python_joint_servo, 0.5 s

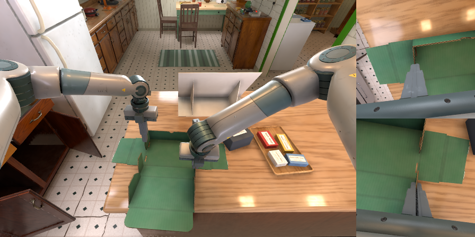R joints 97 16 -122 124 -115 66 115, 480 -42 66, 21 0 -98, 0 -100 0, 2. L joints 91 33 -111 94 -83 75 59, 592 189 79, -15 1 -99, 0 -100 -1, 0. Torso joints 852. Base. Camera 135 6 666, 71 5 -70, 7 -100 0
right.servo_j([1.687, 0.279, -2.125, 2.167, -2.009, 1.159, 2.008])
right.gripper.move(0.002)
left.servo_j([1.595, 0.578, -1.930, 1.644, -1.445, 1.304, 1.025])
left.gripper.move(0.000)
torso.move(0.852)
base.move(0.000, 0.000, 0.000)

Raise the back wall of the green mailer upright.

right.servo_j([1.655, 0.308, -2.043, 1.802, -1.418, 1.139, 1.404])
right.gripper.move(0.000)
left.servo_j([1.577, 0.573, -1.936, 1.630, -1.441, 1.299, 1.014])
torso.move(0.850)
